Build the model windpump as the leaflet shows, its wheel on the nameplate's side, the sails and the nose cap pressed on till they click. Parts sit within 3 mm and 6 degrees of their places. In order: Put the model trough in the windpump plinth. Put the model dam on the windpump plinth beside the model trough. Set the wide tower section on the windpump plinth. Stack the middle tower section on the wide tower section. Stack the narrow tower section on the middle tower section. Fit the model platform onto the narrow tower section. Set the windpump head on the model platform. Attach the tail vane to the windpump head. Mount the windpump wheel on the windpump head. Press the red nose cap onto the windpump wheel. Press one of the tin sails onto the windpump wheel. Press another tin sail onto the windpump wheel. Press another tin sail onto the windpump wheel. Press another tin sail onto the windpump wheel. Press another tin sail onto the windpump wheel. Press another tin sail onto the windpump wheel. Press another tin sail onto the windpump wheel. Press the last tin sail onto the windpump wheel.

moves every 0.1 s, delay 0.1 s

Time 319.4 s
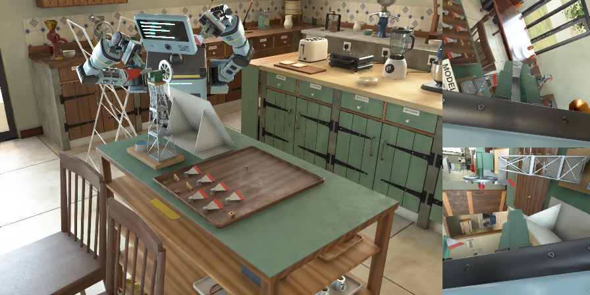C524 R408610735555540427452587510000e323637802 L478576717468533411426433502012e526614810

hold
hold
hold
R503498485498501492500 L493494492500499505500
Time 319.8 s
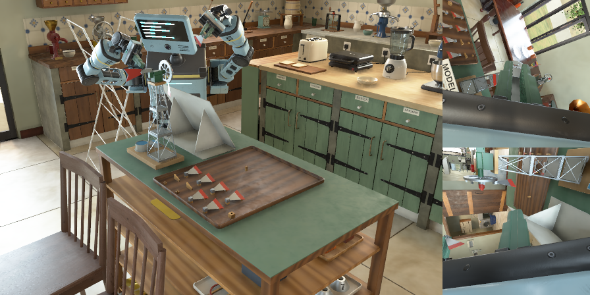C524 R407610735555540427452587510000e323637802 L478576717468533411426433502012e526614810

R507496468496502485500 L485491482499497511500
R510496452496501480500 L477507474498496517500
R513494444495501478500 L474527472498497521500
R518494441495500478500 L473541477498500524500
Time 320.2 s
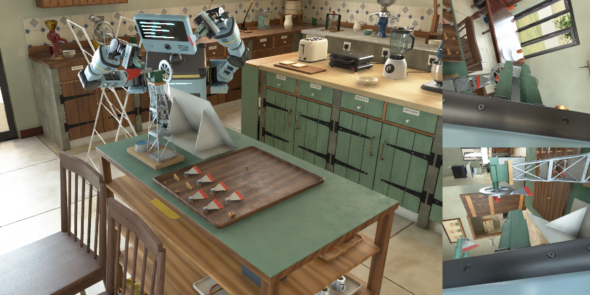C524 R411608717562520424477597506000e329644796 L469579708466524409443418500012e521618805

R521494446495499479500 L473545485499503524500
R522496459496500484500 L470545495500505525500
R520497474497500490500 L466543501501508525500
R513497488498500495500 L461539500503510524500
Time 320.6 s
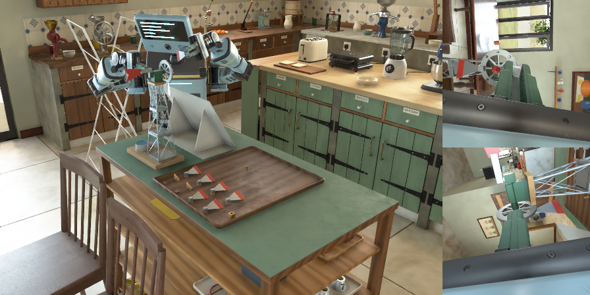C524 R420606699565501424499600501000e343649789 L456598705454509412477403503012e526637799

L460531496504509521500
R500500499 L463521492503507514500
L471511490501504508500e481508493
L485504493
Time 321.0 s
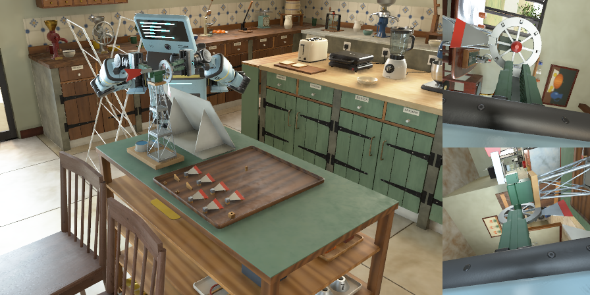C524 R421606698565500424501600500000e344649789 L442608702444501417499400500012e521647795

L496501497
hold
hold
hold
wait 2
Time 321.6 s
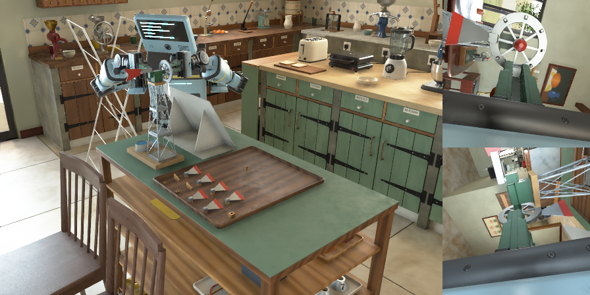C524 R421606698565500424501600500000e345649789 L440608701444500417500400500012e518647794

L501500501
hold
hold
hold
R509500495500500499500 L497501499
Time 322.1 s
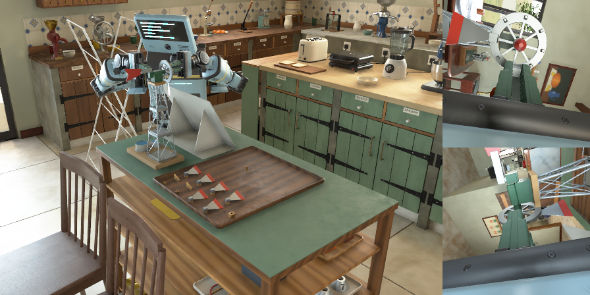C524 R421606698565500424501600500000e345649789 L440608701444500417500400500012e518647794

R518500490499499498500 L494501498500500499500
R523500488498499498500 L493501497499500499500
R519500489 L494501497
R511500494499500499500 L494501496
